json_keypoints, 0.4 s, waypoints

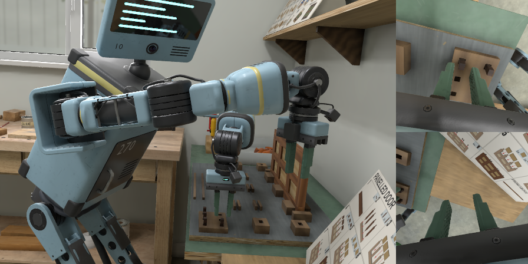R 646 -178 271, 0 0 -100, 82 -57 0, 35. L 441 -50 78, 0 0 -100, -93 -36 0, 26. Base. Camera 700 -1040 504, -33 93 -18, 94 35 6
{"right": {"points": [645.7, -177.2, 390.9, 623.2, -161.7, 270.9, 668.5, -193.4, 271.0]}, "left": {"points": [440.7, -49.8, 198.3, 419.5, -58.0, 78.3, 462.1, -41.8, 78.3]}, "base": [0.0, 0.0, 0.000]}

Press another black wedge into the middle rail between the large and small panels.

{"right": {"points": [646.0, -177.1, 390.8, 623.3, -161.7, 270.7, 668.6, -193.4, 270.9]}, "left": {"points": [442.1, -50.0, 177.8, 432.8, -53.5, 57.8, 451.5, -46.6, 57.8]}}
